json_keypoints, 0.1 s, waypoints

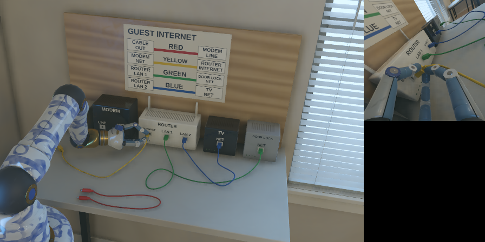R 682 -171 61, 42 -90 -8, -41 -11 -91, 5, tips 0 -16 146, 5 5 143, -5 7 143. Base. Camera -616 -497 848, 87 12 -47, 16 -99 4
{"arm": {"points": [632.0, -62.0, 71.2, 687.5, -169.2, 72.8, 677.1, -171.9, 49.7], "thumb": [0.0, -16.0, 145.6], "index": [5.4, 5.5, 143.3], "middle": [-5.2, 6.7, 143.4]}, "base": [0.0, 0.0, 0.000]}

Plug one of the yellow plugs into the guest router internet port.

{"arm": {"points": [634.5, -61.1, 68.1, 690.9, -167.6, 68.3, 682.1, -169.9, 47.6], "thumb": [0.0, 2.3, 135.5], "index": [-10.8, -6.6, 130.2], "middle": [11.0, -6.3, 130.3]}, "base": [0.0, 0.7, 0.000]}
